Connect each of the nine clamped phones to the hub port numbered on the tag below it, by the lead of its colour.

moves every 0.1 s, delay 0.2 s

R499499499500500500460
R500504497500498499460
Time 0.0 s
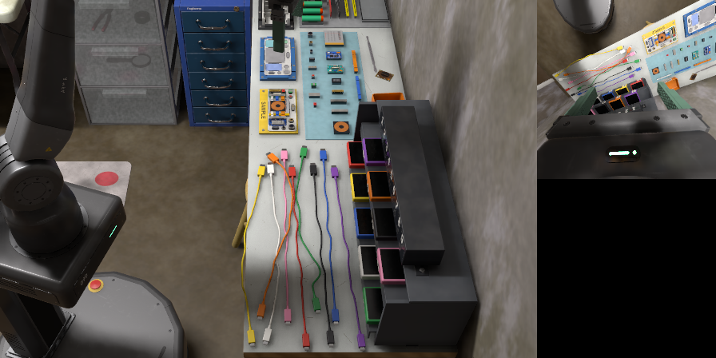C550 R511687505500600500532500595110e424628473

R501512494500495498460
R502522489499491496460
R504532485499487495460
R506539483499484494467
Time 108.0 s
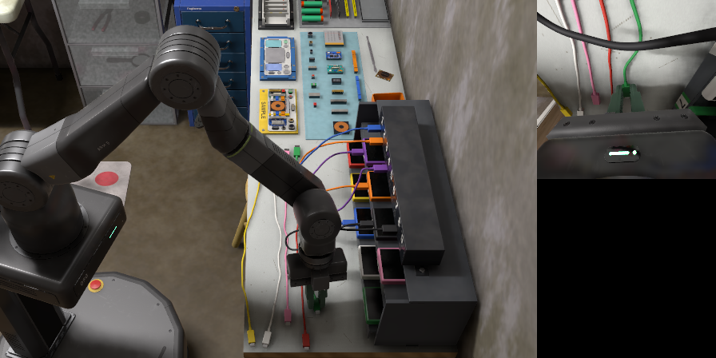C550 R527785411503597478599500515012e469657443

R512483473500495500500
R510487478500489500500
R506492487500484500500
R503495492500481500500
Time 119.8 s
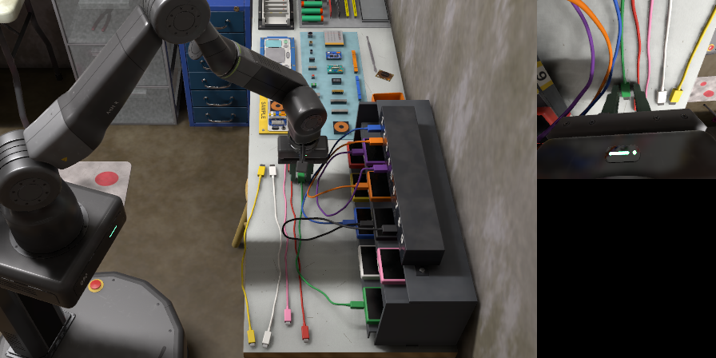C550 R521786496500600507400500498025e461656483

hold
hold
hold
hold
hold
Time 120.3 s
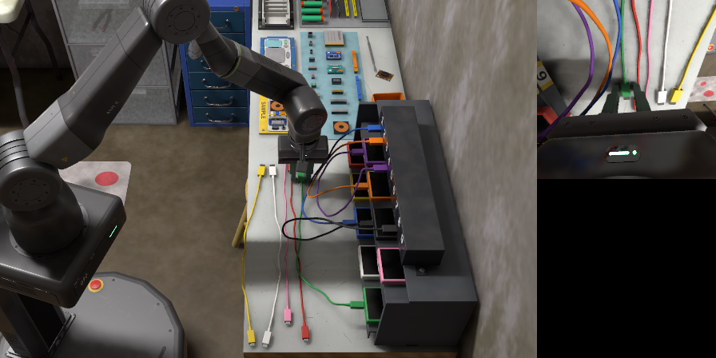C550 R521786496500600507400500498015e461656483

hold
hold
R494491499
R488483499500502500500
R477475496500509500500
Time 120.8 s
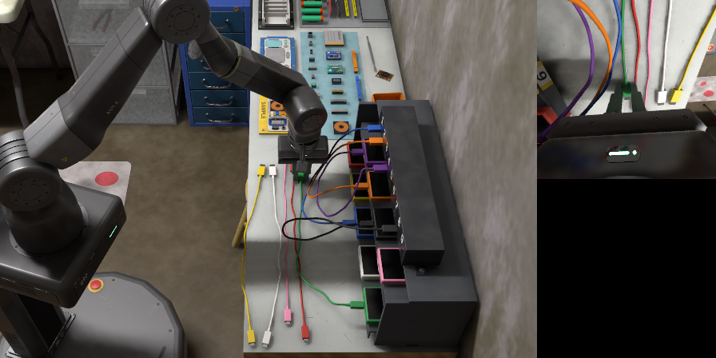C550 R520784496500600507400500498015e460655483

R466470492500514500500
R461468487500517500500
R461468482500518500500
R464469476500518500500
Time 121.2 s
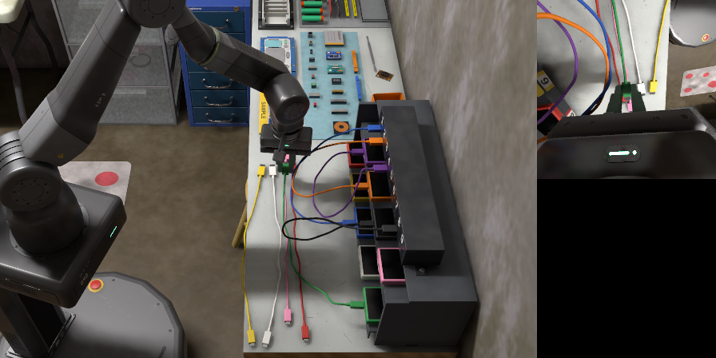C550 R505771492502600507402500521015e448643479

R467468471500518501500
R473468466500518501500
R480467462500518500500
R490468459499518500500
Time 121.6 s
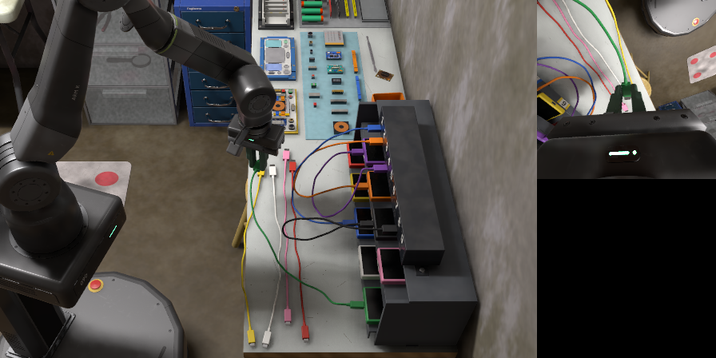C550 R493759481503600507410500543015e431630469

R499469458499518501500
R509472457500518501500
R519474458500518500500
R528477461499518500500
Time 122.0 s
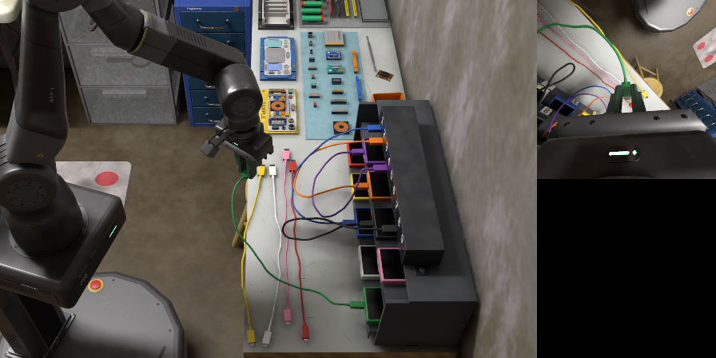C550 R493744461505600506428499569015e421624459

R534480465499518500500
R539485469500518500500
R543488472500518500500
R547492477500518499500
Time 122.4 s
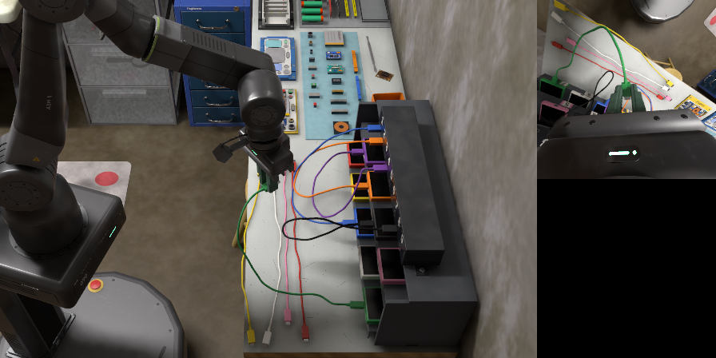C550 R509736446505600504449499586015e427626454

R549494481499518499500
R549497485499518499500
R550500488500518499500
R549504491500518499500
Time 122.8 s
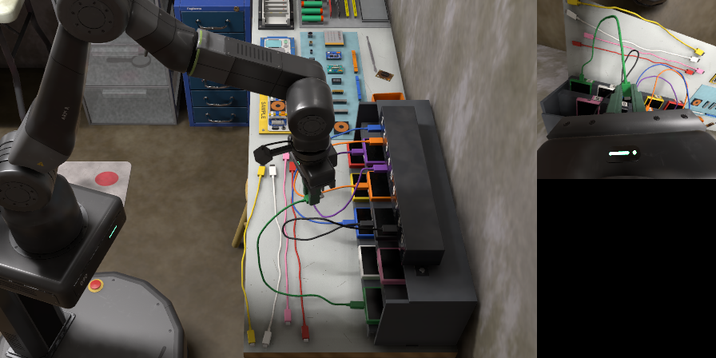C550 R528734438506600502471500596015e442634451

R546507494500517500500
R538508498500513499500
R528509499500509499500
R517507500500505499500
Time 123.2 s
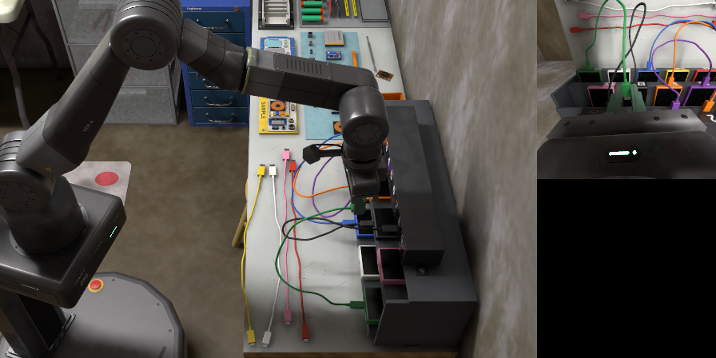C550 R550738435507600500497500600015e458646450

R510506500
R505504500
hold
hold
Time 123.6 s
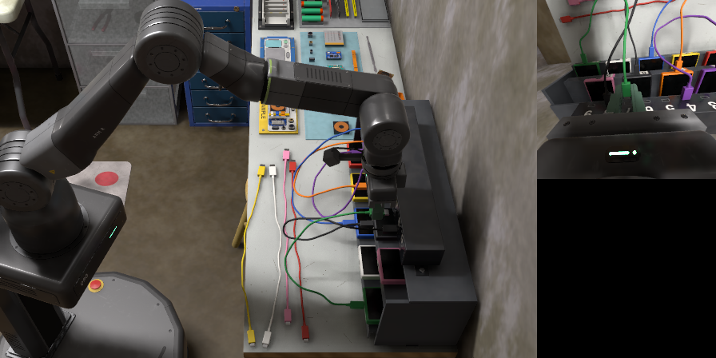C550 R554740435507600500500500600015e463651450

R499499500
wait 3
R501499499
R504499499
R504499499
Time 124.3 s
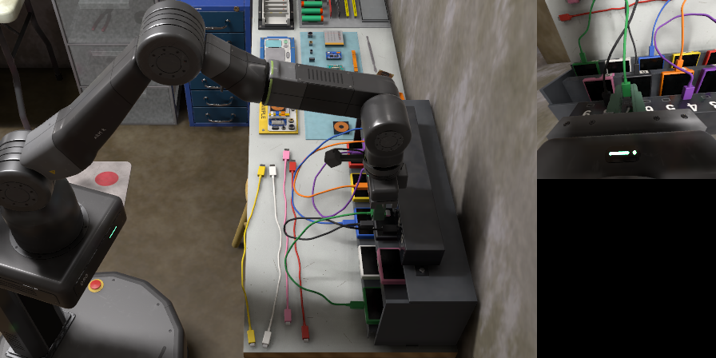C550 R555740435507600500500500600015e464651450

R503499500
R503499500
R504499500
R507500500
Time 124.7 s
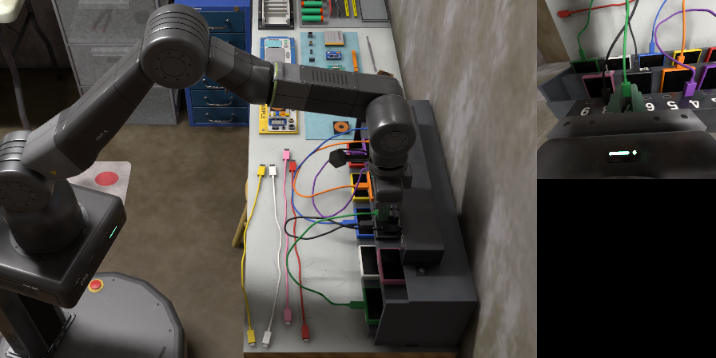C550 R557740435507600500500500600015e465653450

R509500500
R510500500
R510500500
R511500499
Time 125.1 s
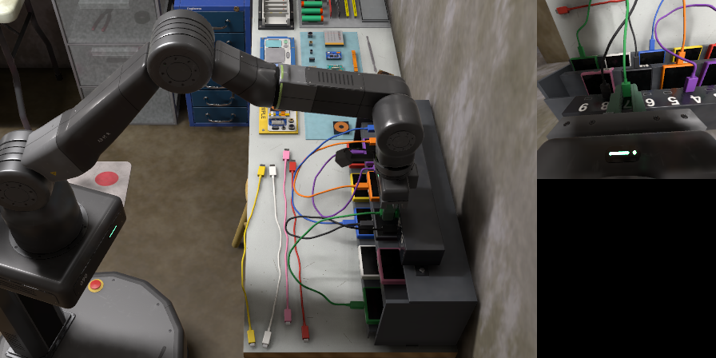C550 R559740435505600500500500600015e468656450

hold
hold
R506500499
R502500499
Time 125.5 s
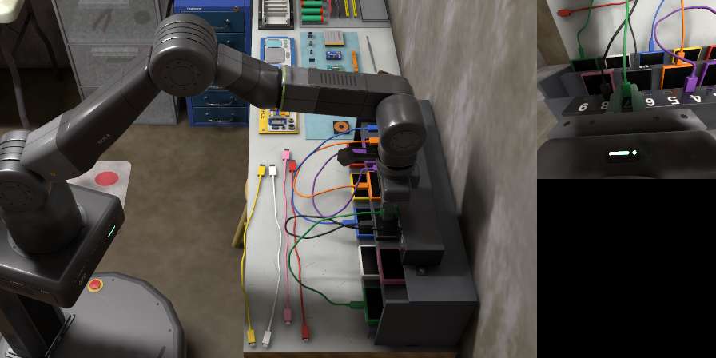C550 R559740435504600500500500600015e469658450

R500500500
R498500500
R498500500
hold
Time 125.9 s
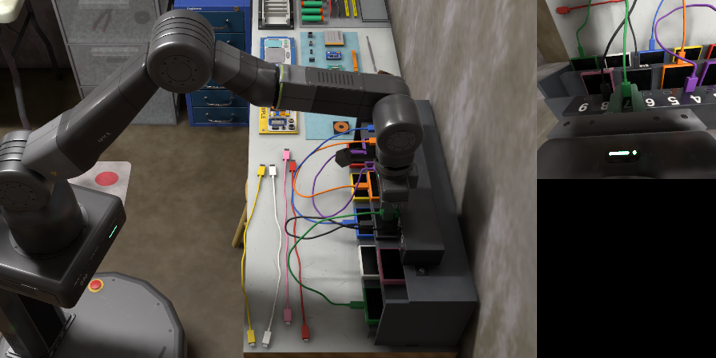C550 R559740435507600500500500600015e467655450

hold
R498500499500500500510
R498500499500500500507
hold
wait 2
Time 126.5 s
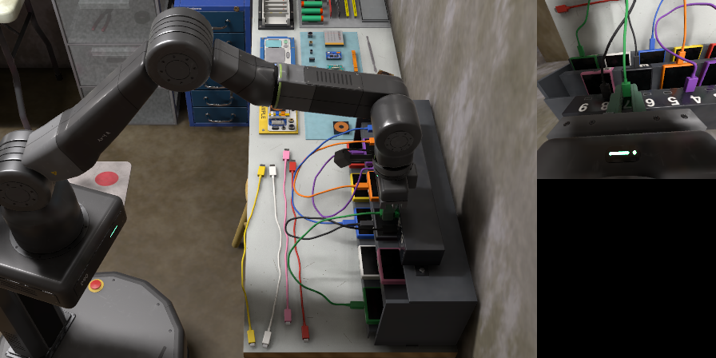C550 R558740435508600500500500600023e466654450

hold
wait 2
R496490500500501500500
R492481500500503500500
R488472499500508499500
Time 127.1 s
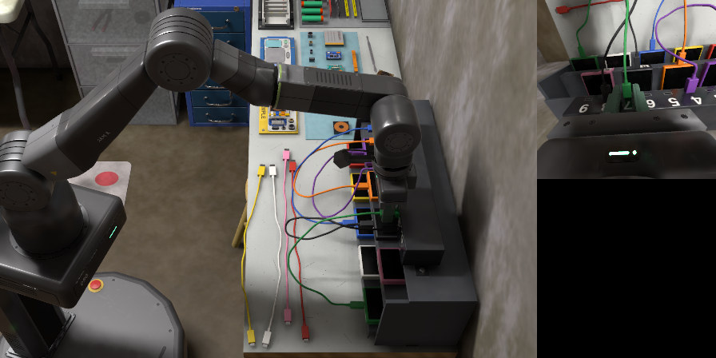C550 R558740435507600500500500600022e466654450

R485467498500514499500
R481466496500517498500
R477469493500517498500
R471479486500518498500
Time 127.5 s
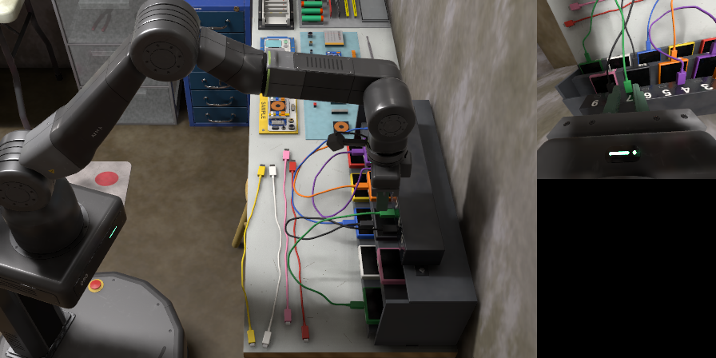C550 R552726435509600498519500598022e457645450

R468491480499518499500
R467503477499518499500
R469512477499518499500
R470517477499518499500
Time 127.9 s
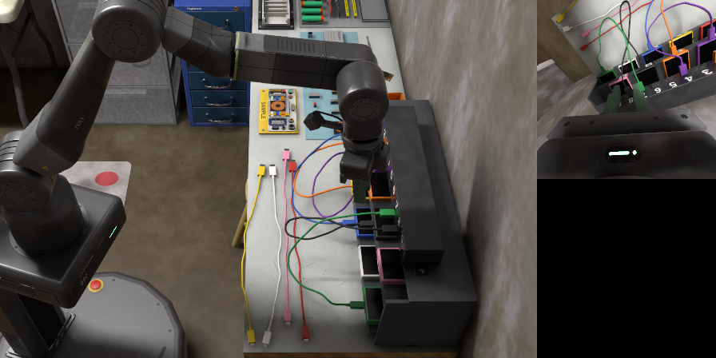C550 R541721428511599495542500591022e446636448

R472520478499517498500
R473522479499517498500
R475524479499518499500
R476526480499518499500
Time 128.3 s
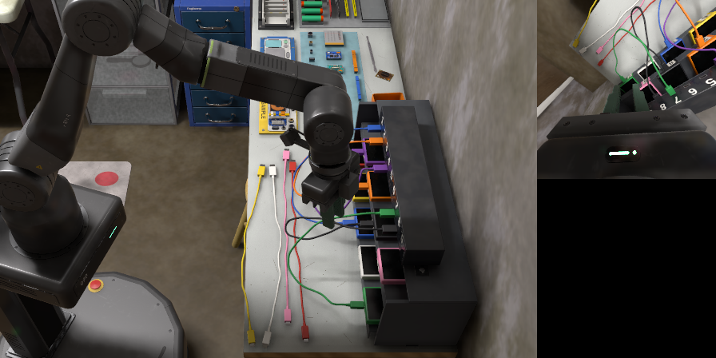C550 R528729419511599491564499577022e440632445

R477528481498518499500
R479530483498518499500
R482533486498517499500
R485535488498518499500
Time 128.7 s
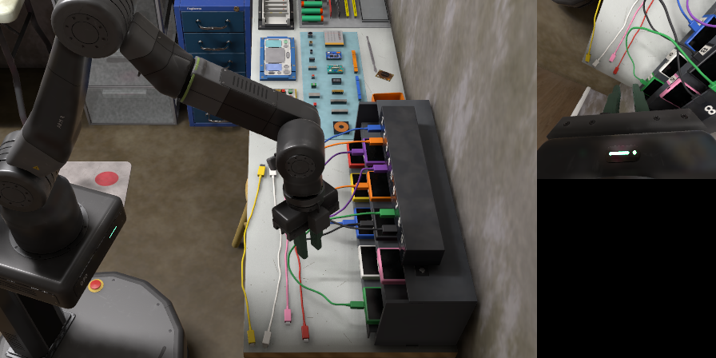C550 R518741410510599486583500556022e440633443

R488536491498518500500
R491538494498517500500
R495538496498517499500
R497535498499516499500
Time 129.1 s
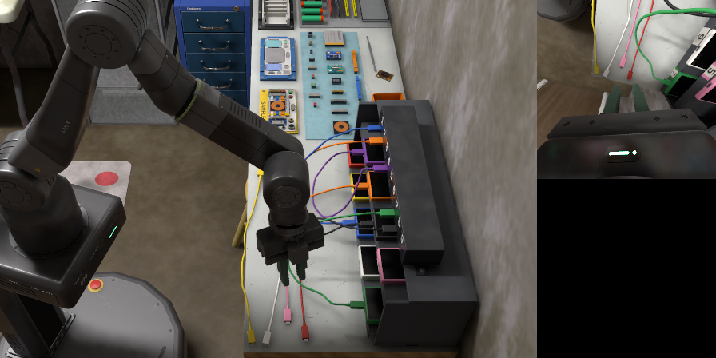C550 R512757405506598482595500532022e448638441

R498531499499514499500
R498526500499512500500
R499520501499509500500
R499513500499506500500
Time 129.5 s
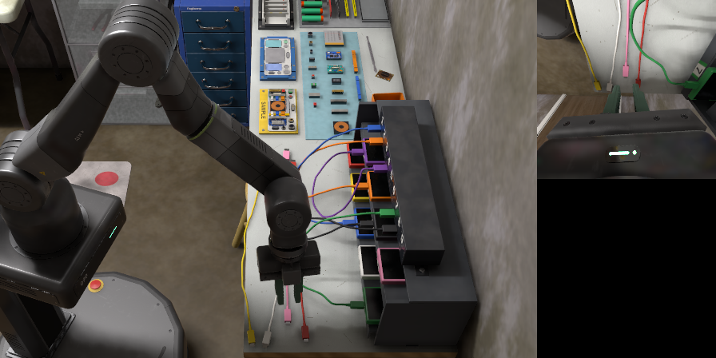C550 R511772404502598479600500509022e457645440

R499508500
R499504500500501499500
R499502500
R499501500500500500500
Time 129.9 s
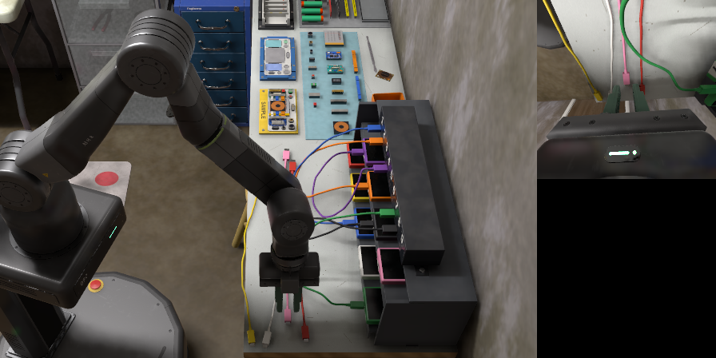C550 R512778405500597478600500501022e460648440

R499500500
hold
hold
R499507501
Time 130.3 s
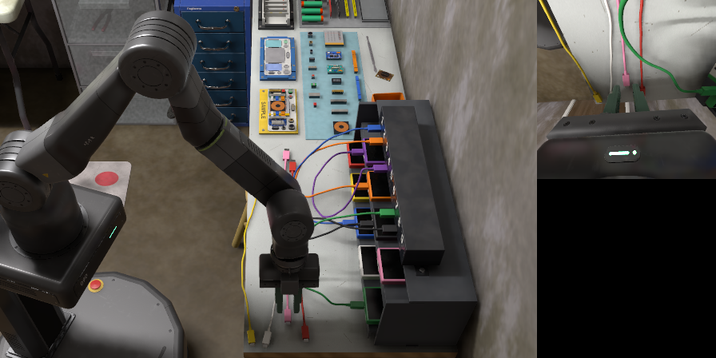C550 R511779405500597478600500501022e460648440

R500515502
R500517502
R499514501
R498508500
